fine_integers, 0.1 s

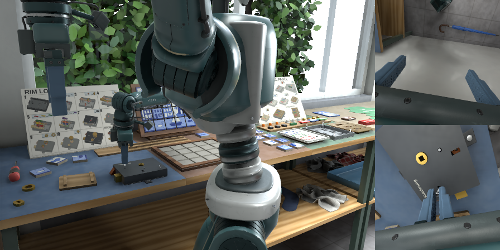R 374 -192 65, 7 -10 -99, -50 86 -12, 8. L 252 299 359, -1 -1 -100, -64 76 0, 110. Base. Camera -84 737 452, 24 -94 -25, -97 -25 2
37369,-19174,6456,-8075,29906,-1809,769,25187,29931,35906,10732,-29406,51,11000,0,0,0

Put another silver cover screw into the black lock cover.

37299,-19136,6214,-7933,29306,-3662,0,25190,29935,35905,10732,-29406,51,11000,4,2,0
